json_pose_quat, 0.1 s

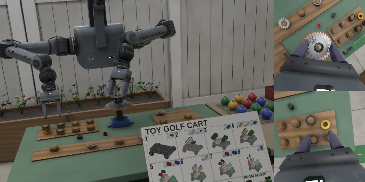R 526 -318 74, 48 2 -88, 3 -100 0, 59. L 591 11 167, 34 -34 -88, -71 -71 0, 73. Base. Camera 1991 -170 581, -94 19 -28, 21 97 -6
{"right": {"position": [0.526, -0.318, 0.074], "rotation": [0.004, -0.969, -0.014, -0.248], "gripper": 0.059}, "left": {"position": [0.591, 0.011, 0.167], "rotation": [0.095, 0.895, -0.371, 0.228], "gripper": 0.073}, "base": [0.000, 0.000, 0.000]}

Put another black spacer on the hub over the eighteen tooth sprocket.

{"right": {"position": [0.522, -0.352, 0.062], "rotation": [0.001, -0.969, -0.001, -0.248]}, "left": {"position": [0.591, 0.012, 0.159], "gripper": 0.063}}
